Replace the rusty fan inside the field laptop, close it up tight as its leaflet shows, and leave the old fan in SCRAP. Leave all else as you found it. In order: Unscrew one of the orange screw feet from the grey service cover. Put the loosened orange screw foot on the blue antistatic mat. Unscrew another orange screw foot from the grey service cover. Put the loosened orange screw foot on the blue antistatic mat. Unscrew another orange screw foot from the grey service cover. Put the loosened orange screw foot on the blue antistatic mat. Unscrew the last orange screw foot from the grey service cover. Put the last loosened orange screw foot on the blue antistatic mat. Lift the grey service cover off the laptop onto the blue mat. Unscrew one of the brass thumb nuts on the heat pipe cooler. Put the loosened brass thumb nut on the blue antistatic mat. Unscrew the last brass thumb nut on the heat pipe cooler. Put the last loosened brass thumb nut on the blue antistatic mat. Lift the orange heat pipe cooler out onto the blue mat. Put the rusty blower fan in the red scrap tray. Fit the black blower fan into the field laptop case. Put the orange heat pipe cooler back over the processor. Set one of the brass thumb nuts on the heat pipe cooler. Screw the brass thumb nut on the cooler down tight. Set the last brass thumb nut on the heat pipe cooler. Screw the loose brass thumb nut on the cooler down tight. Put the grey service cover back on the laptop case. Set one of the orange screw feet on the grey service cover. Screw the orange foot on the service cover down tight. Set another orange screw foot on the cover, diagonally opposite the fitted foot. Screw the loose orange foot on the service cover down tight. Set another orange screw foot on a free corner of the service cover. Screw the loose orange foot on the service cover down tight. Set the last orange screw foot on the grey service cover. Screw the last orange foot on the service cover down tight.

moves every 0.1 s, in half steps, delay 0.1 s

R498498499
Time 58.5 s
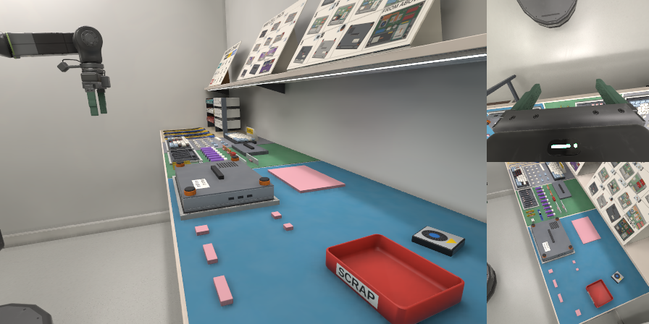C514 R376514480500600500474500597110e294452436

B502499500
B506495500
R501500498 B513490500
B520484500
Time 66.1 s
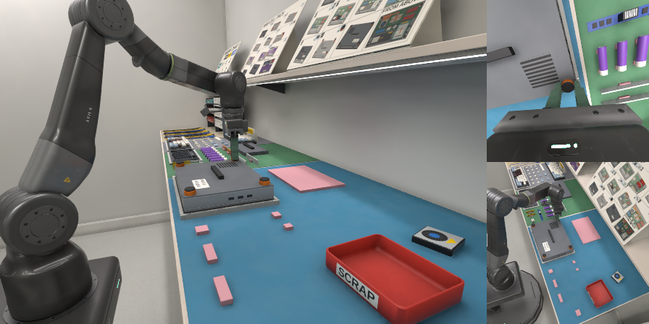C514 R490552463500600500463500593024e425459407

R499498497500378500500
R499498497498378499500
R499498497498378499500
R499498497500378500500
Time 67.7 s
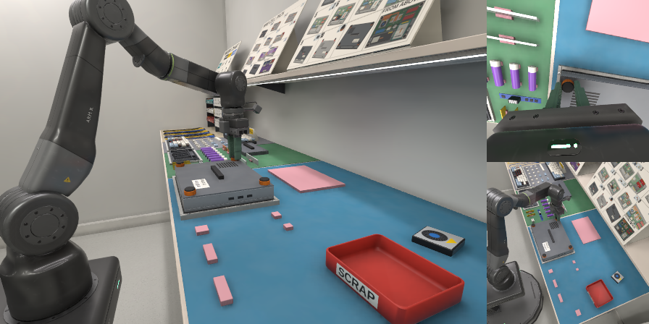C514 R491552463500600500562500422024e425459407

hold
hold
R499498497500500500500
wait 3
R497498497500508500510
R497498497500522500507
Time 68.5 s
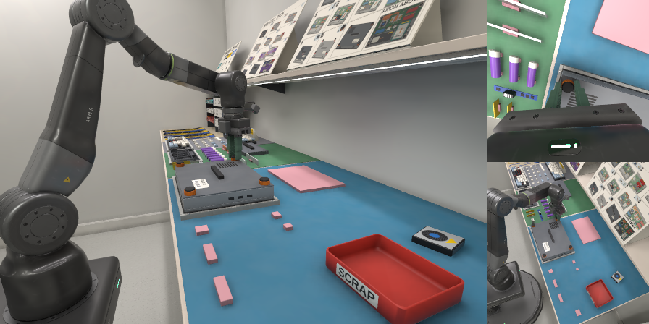C514 R491552463500600500564500423024e425459407

R497498497498560499500
R497498497498598499500
R497498497500618500500
R499498497500622500500
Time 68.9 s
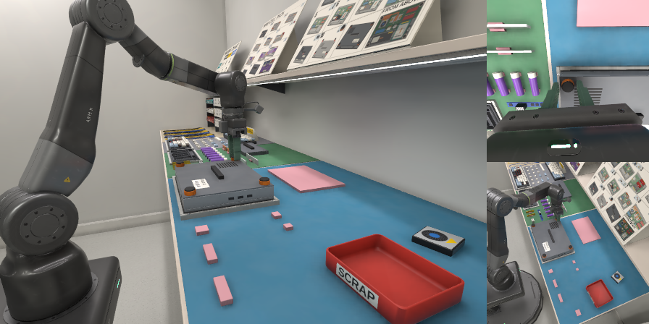C514 R490552463500600500518500402031e425459407

R499498497500622500500
R499498497500622500500
R499498497501622498500
R501498498501622498500
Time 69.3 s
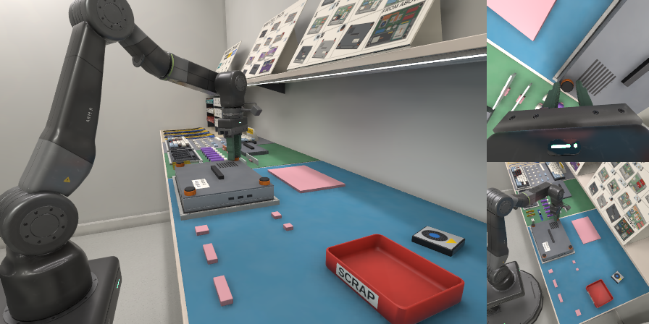C514 R490552463500600500434500425031e425459407

R498498499500622500500
R498498499500622500500
R499500497500622500500
R499500497500622500500
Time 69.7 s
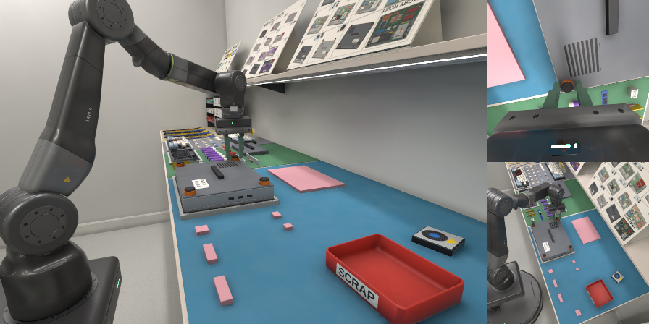C514 R490552463500600500400500504031e425459407

R499498497500622500500
R498498499500622500500
R501498498501622498500
R501498498501622498500
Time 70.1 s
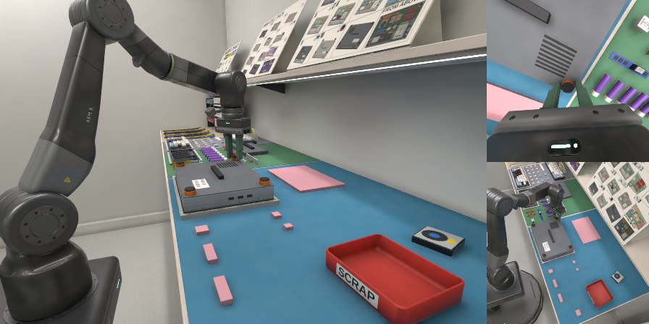C514 R490552463500600499441500581031e425459407

R499498497500622500500
R498498499500622500500
R499498497500622500500
R499498497501622498500
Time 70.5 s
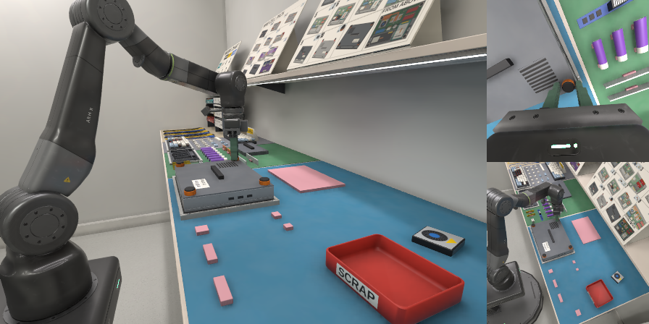C514 R490552463500600499526501597031e425459407

R499498497501622498500
R498498499501622498500
R498498499500622500500
R499498497502622501500
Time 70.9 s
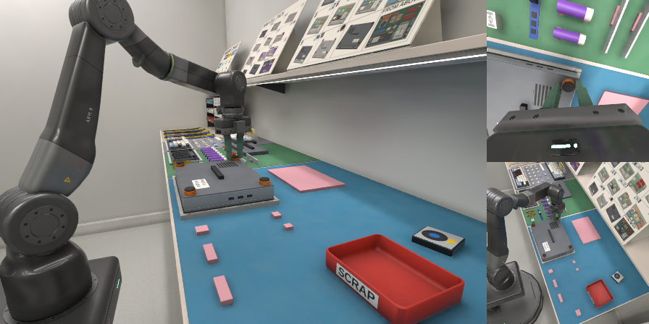C514 R490552463500600499592500540031e425459407

R499500497501622498500
R499498497501614498500
R498498499500572500500
R501498498500528500500
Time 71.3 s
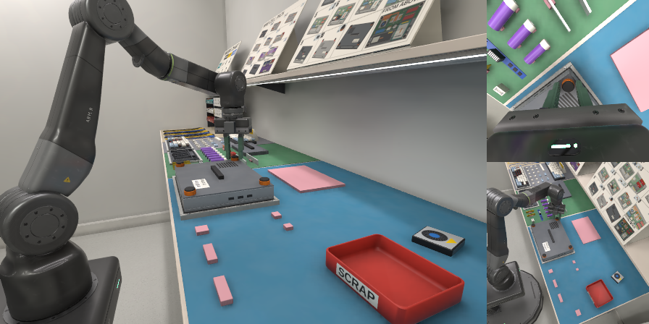C514 R490552463500600500591500459031e425459407

hold
hold
R499498497500492500489
R499498497500480500500
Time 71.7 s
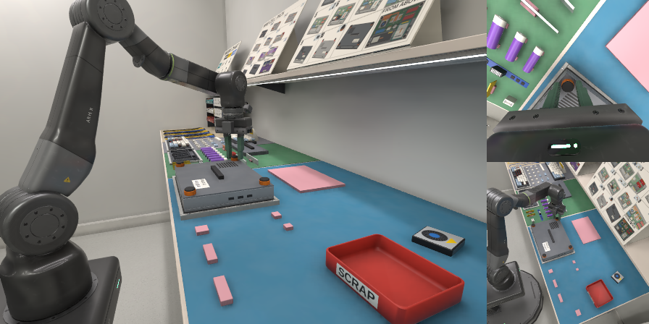C514 R490552463500600499589500454031e425459407

R499498497500442500500
R498498499500402500500
R498498499500382500500
R498498499502378501500
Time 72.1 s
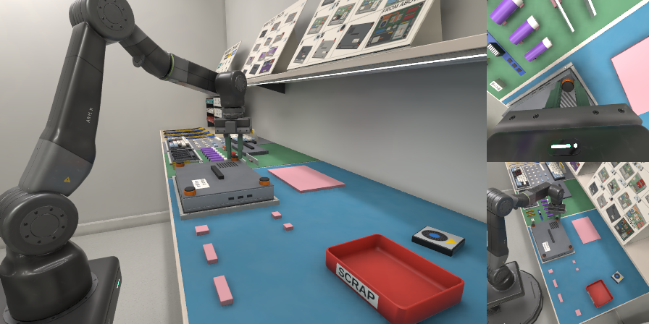C514 R491552463500600499600500504025e425459407

R498498499502378501500
R498498499500378500500
R498498499500378500500
R498498499499378502500
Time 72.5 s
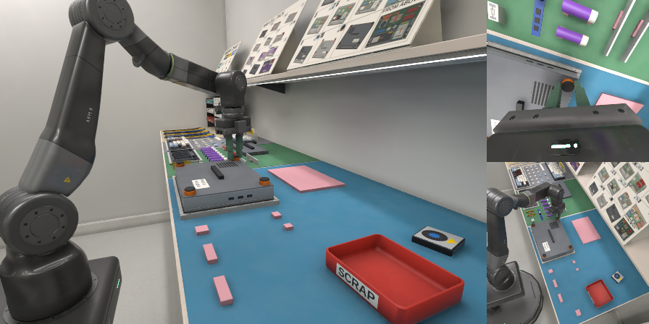C514 R491552463501600500559500581025e425459407

R498498499499378502500
R499498497500378500500
R499498497500378500500
R499498497500378500500
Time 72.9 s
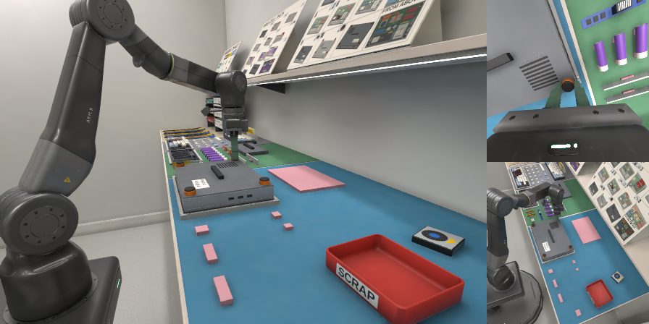C514 R491552463500600500474500597025e425459407

R499498497500378500500
R499498497500378500500
R499498497500378500500
R499498497500378500500
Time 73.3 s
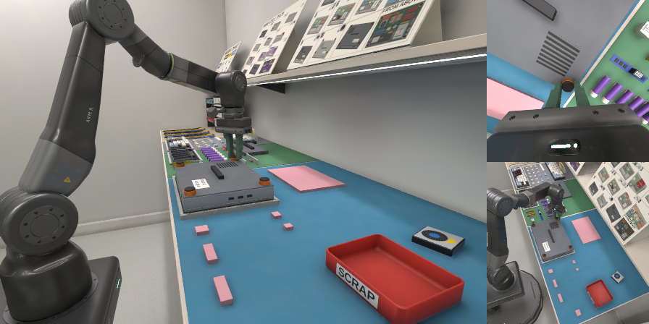C514 R491552463500600500408500540025e425459407

R499498497500378500500
R499498497500378500500
R501498498498378499500
R501498498498378499500
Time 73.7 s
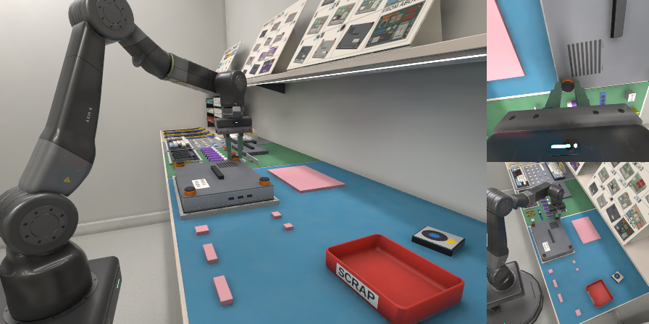C514 R490552463500600500411500454025e425459407

R501498498500378500500
R501498498500378500500
R501498498500378500500
R501498498500378500500
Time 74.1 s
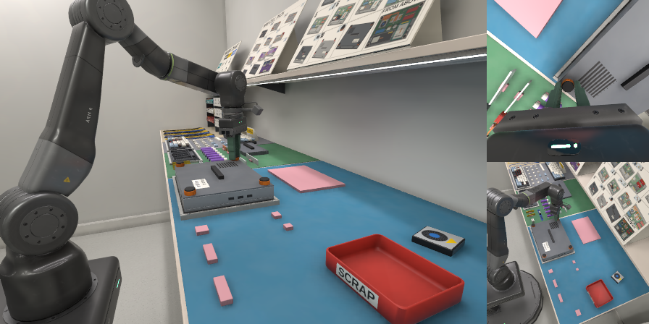C514 R490552463500600500481500402025e425459407

R501498498500378500500
R501498498500386500500
R501498498500426500500
hold
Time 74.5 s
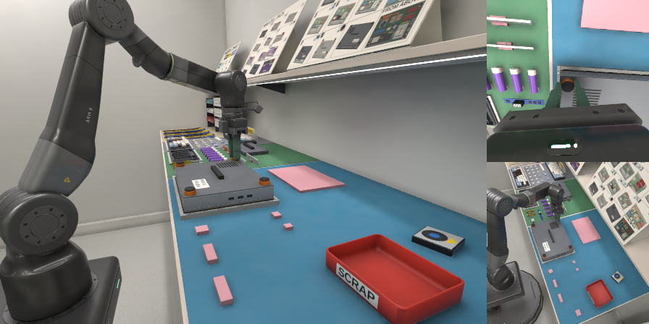C514 R490552463500600500560500420025e425459407

hold
hold
R501498498500506500510
R501498498500520500506
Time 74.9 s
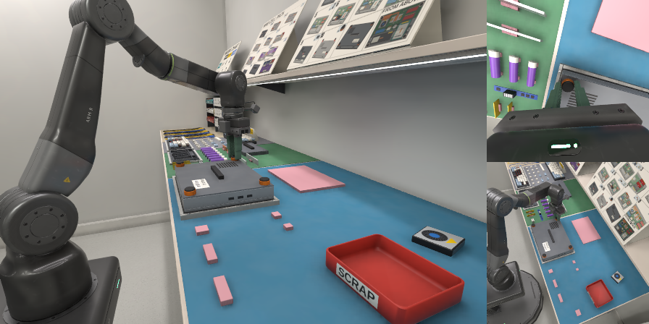C514 R490552463500600499563500422025e425459407

R501498498501560498500
R503498499501600498500
R500498500501620498500
R498498499500622500500
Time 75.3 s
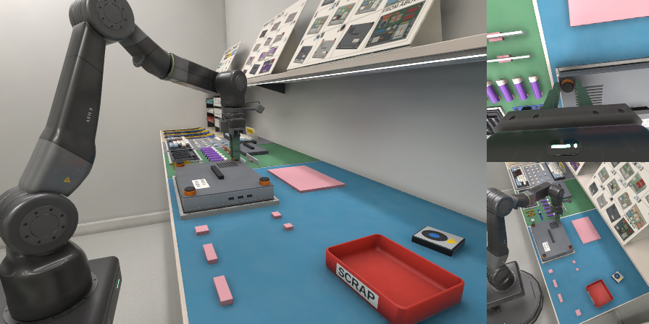C514 R491551463500600500506500400031e425459407

R499498497500622500500
R501500498500622500500
R499500497500622500500
R498498499501622498500
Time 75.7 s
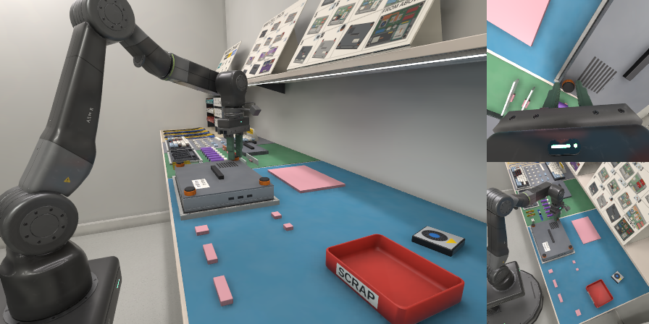C514 R491552463500600500426500433031e425459407

R499498497501622498500
R498498499500622500500
R501498498500622500500
R501500498500622500500
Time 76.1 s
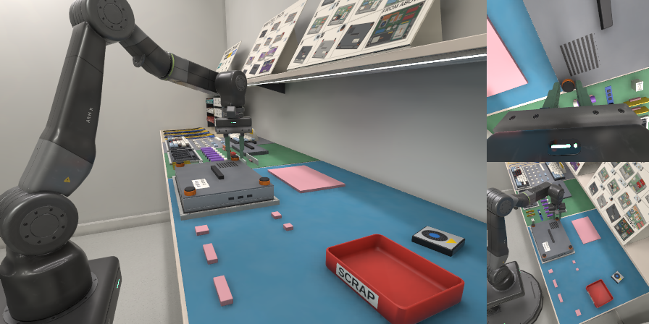C514 R491552463500600500401500516031e425459407

R499500497500622500500
R498498499500622500500
R498498499501622498500
R499498497501622498500
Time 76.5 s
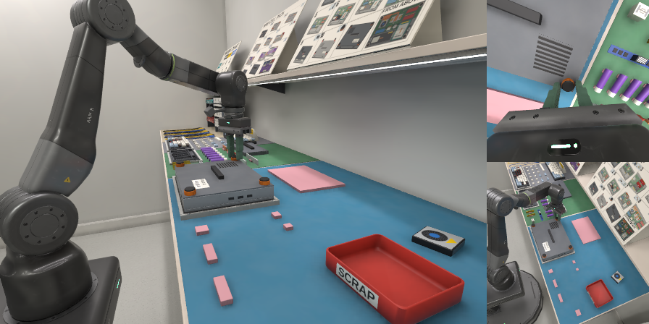C514 R491552463500600499451501587031e425459407

R499498497500622500500
R499498497502622501500
R499500497503622499500
R499498497501622498500
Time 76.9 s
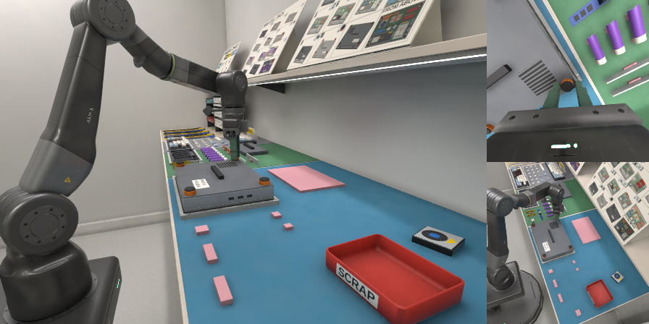C514 R491552463500600500537500593031e425459407

R498498499500622500500
R498498499500622500500
R499498497500622500500
R499498497500622500500
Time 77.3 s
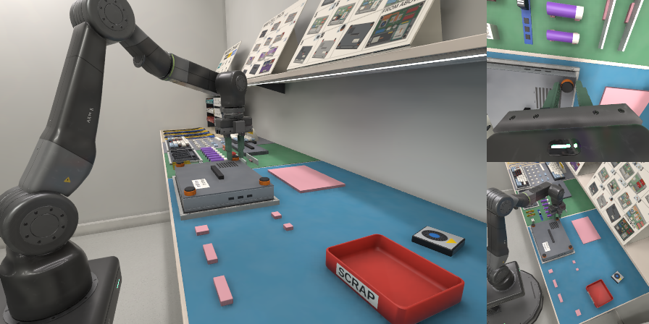C514 R491552463500600499596500529031e425459407

R499498497501622498500
R499498497501612498500
R499498497500572500500
hold
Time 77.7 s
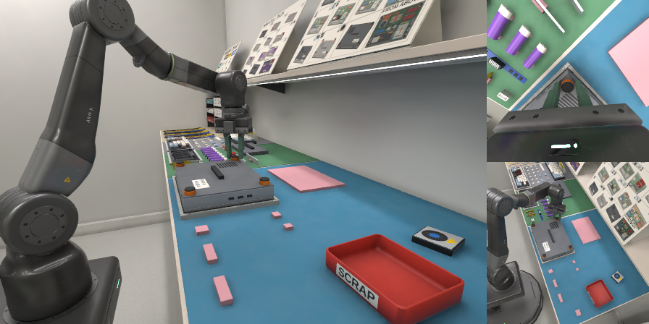C514 R491552463500600499590500456031e425459407

hold
hold
R498498499501494498489
R498498499501480498500
R499498497502442501500
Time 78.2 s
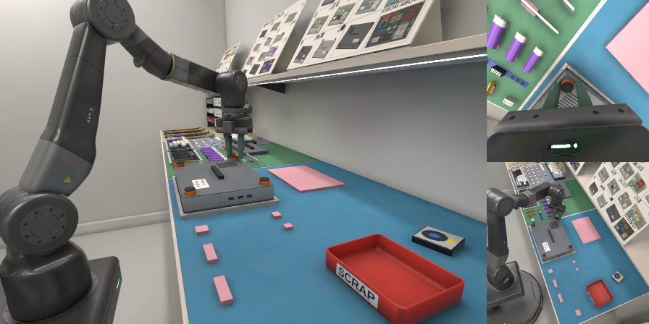C514 R491552463500600500590499457031e425459407

R501498498500402500500
R501498498500382500500
R501498498500378500500
R501498498500378500500
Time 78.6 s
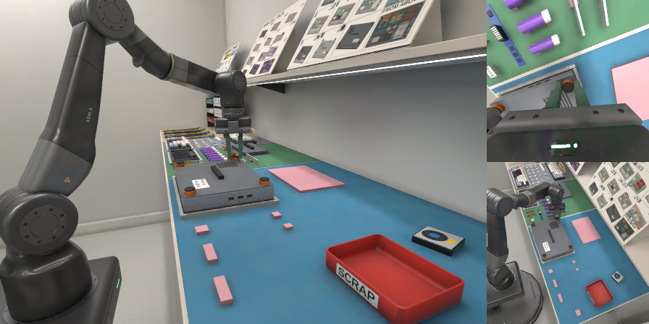C514 R490552463500600500597500526024e425459407

R503498497500376500500
R503498499500376500500
R503498499500378500500
R503498499500378500500
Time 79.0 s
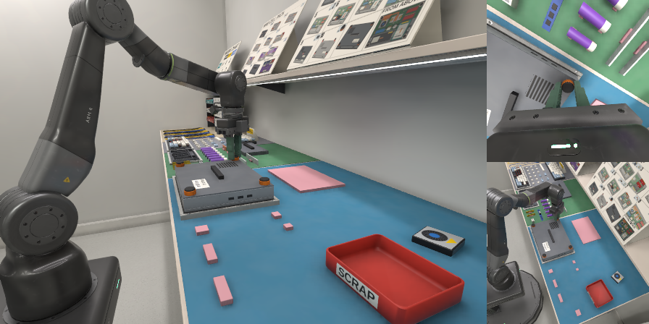C514 R490552463500600500540500592024e425459407

R503498499500378500500
R504498499501376498500
R504498499501376498500
R504498499501378498500
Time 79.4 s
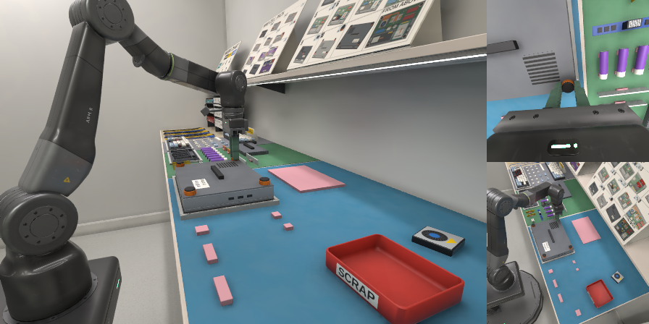C514 R490552463500600500453500588024e425459407

R504498501501378498500
R504498501501376498500
R502498501502376501500
R502498501502378501500
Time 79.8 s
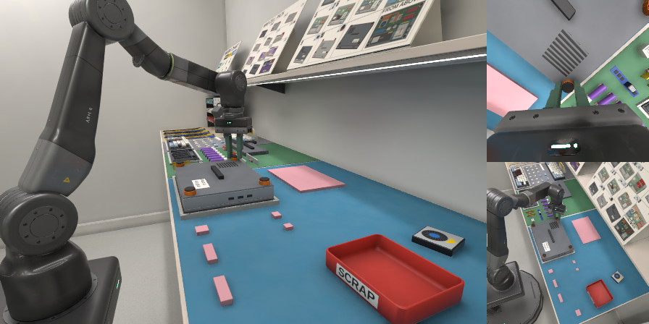C514 R490551463500600499402500519024e425459407

R502498501501378498500
R502498501501378498500
R502498501500378500500
R500498500502376501500
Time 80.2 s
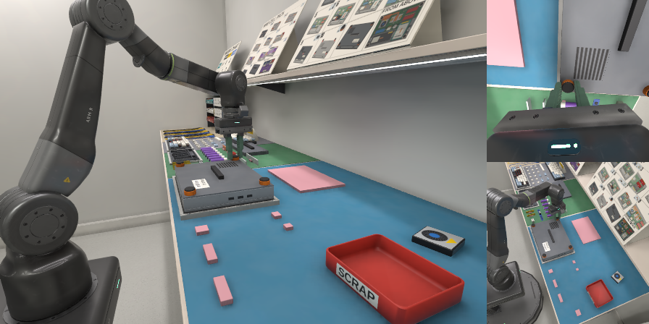C514 R491551463500600499424500435024e425459407

R500498500502376501500
R500498500500378500500
R500498500501378498500
R500498500500378500500
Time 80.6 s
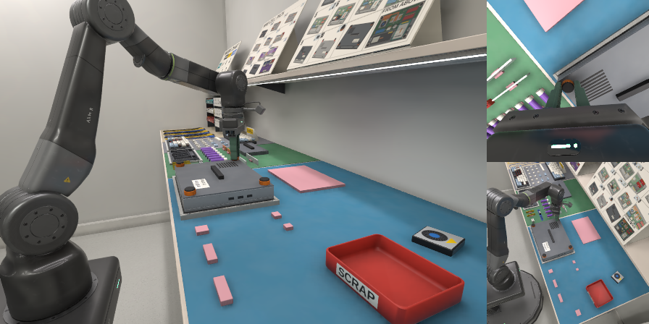C514 R491551463500600500503500400024e425459407

R500498500500386500500
R500498500502428501500
R501498498502472501500
hold
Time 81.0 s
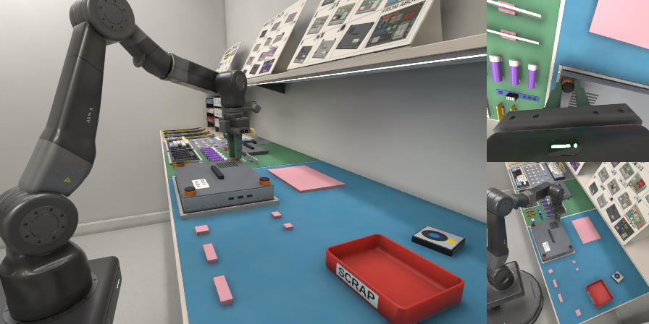C514 R491551463500600500564500423024e425459407

hold
R501498498501508498510
R501498498501522498507
R501498498500560500500
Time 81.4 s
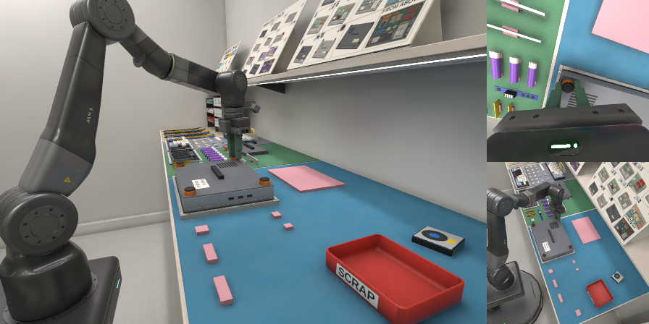C514 R491551463500600500561500421024e425459407

R499498497502598501500
R498498499501618498500
R499498497501622498500
R498498499500622500500
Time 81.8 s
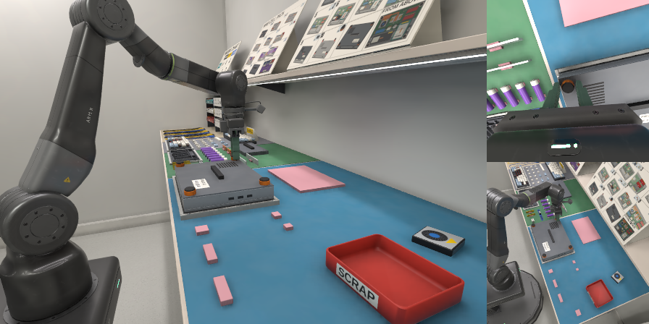C514 R491551463501600500495500400031e425459407

R499498497502622501500
R499498497500622500500
R499498497500622500500
R498500499500622500500
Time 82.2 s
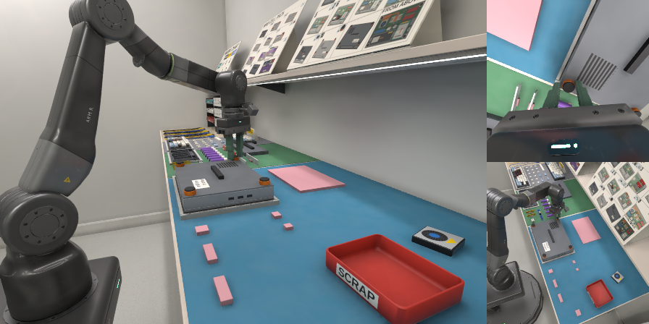C514 R491551463500600500419500441031e425459407

R498500499500622500500
R499498497500622500500
R499498497500622500500
R499498497503622499500
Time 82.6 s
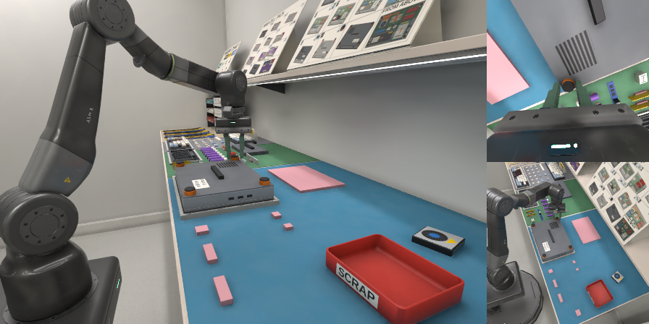C514 R491551463500600500404500527031e425459407

R499498497503622499500
R499498497500622500500
R499498497499622502500
R500498500500622500500
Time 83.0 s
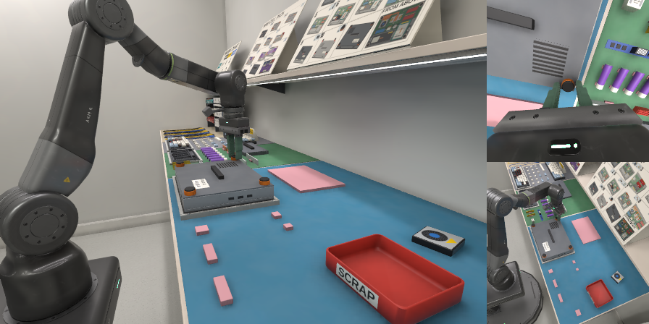C514 R491551463500600500461500592031e425459407

R501498498501622498500
R499500497502622501500
R499498497502622501500
R498498499500622500500
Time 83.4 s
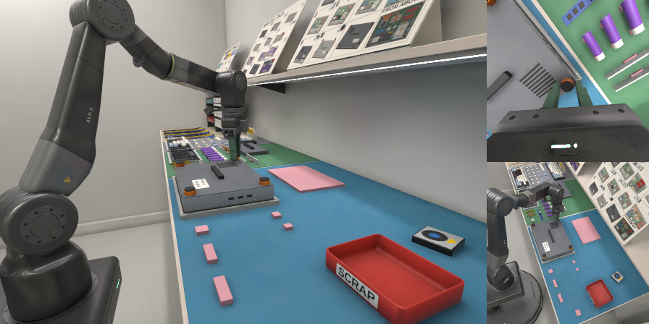C514 R491551463500600500547500588031e425459407

R498498499500622500500
R499500497501622498500
R499498497501622498500
R498498499500622500500
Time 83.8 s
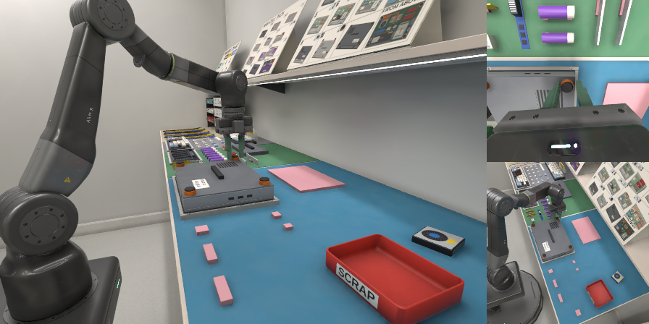C514 R491552463500600500598500518031e425459407

R499498497502614501500
R499498497500572500500
R499498497500526500500
hold
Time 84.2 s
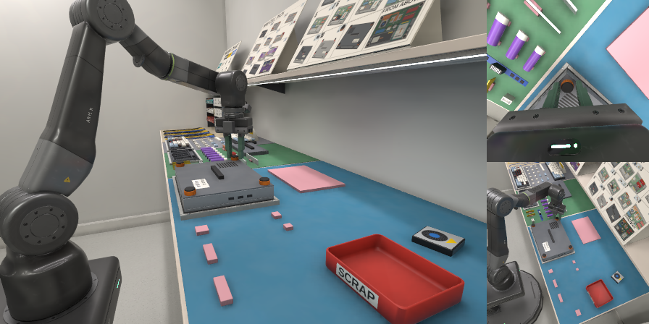C514 R491551463500600500589500454031e425459407

hold
R499498497500494500489
R499498497500480500500
R498498499501440498500
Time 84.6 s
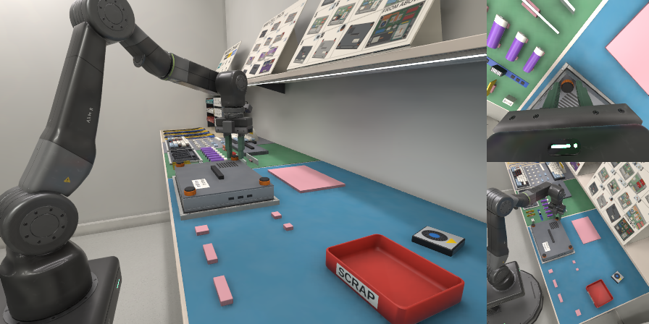C514 R491551463500600500592500460031e425459407

R498498499501402498500
R499498497500384500500
R501498498500380500500
R501498498500378500500
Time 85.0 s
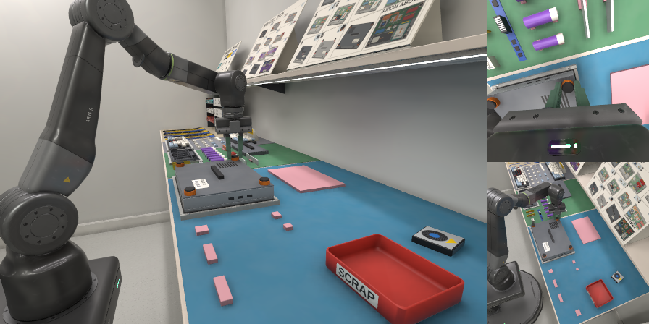C514 R490551463500600500593500536025e425459407

R501498498500376500500
R503498499500378500500
R503498499500378500500
R503498499500378500500
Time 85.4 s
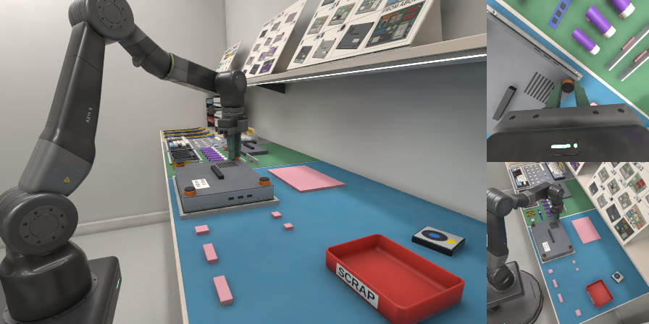C514 R490551463500600500529500596025e425459407

R503498499501378498500
R504498499501378498500
R504498499501378498500
R504498501501378498500
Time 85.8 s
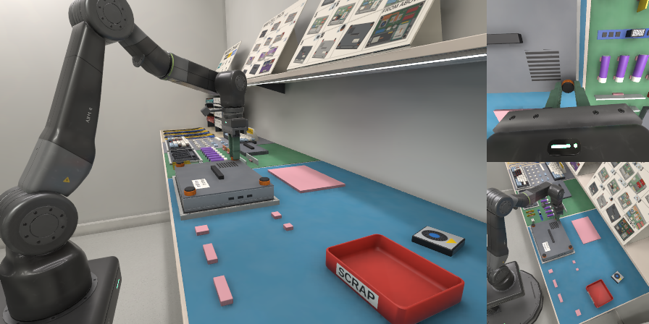C514 R490551463500600500444500583025e425459407

R504498501501378498500
R502498501501378498500
R502498501503378499500
R502498501502378501500
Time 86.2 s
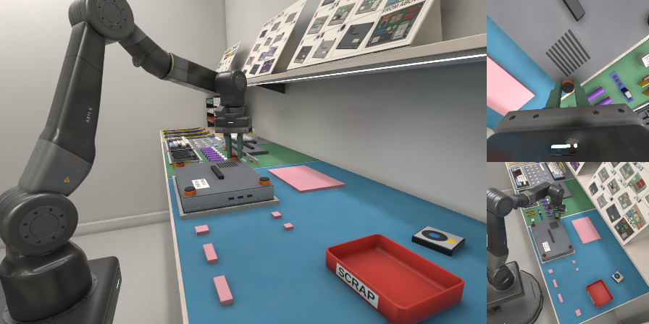C514 R491551463500600500400500508025e425459407

R502498501500378500500
R502496501501378498500
R501496503501378498500
R499496502500378500500
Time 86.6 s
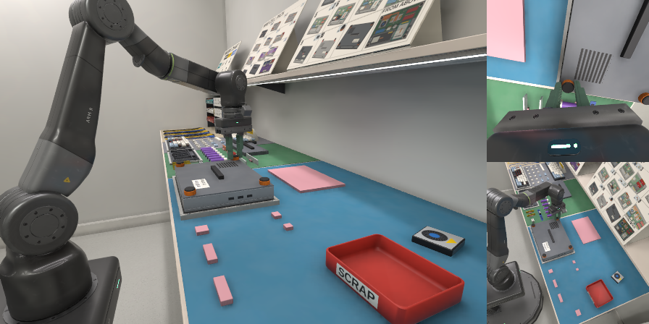C514 R491551463500600500431500427025e425459407

R500496500500378500500
R500496500502378501500
R500496500502378501500
R500496500500378500500
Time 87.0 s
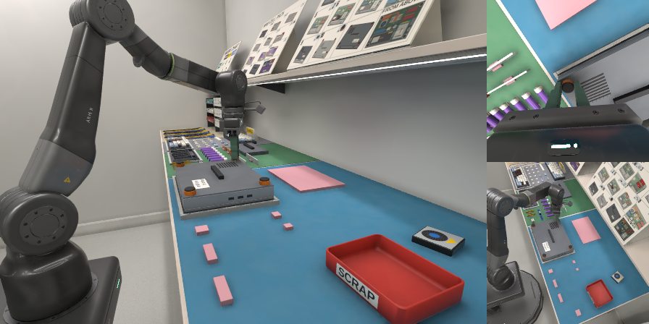C514 R491551463500600500514500401025e425459407

R500496500501386498500
R500496500501426498500
hold
hold
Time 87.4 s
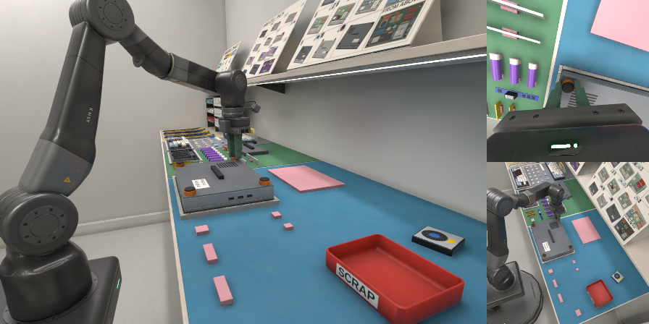C514 R491551463500600500564500423025e425459407

R501498498500500500500
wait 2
R499498497503506499510
R499498497503520499507
R499498497500560500500
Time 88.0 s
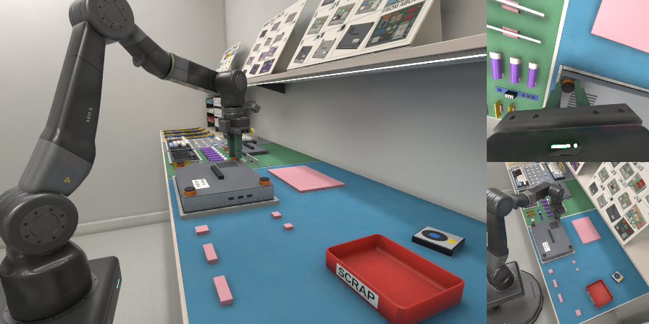C514 R491551463500600501559500420030e425459407

R499498497500598500500
R500498500500618500500
R498498499500622500500
R499498497500622500500
